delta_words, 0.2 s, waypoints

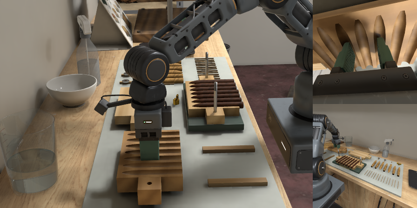R -31 491 897, 0 100 0, 1 0 100, 46. Base. Camera 557, -1 40 92, 100 3 0

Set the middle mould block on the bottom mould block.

R right 0 close 40 B500500500
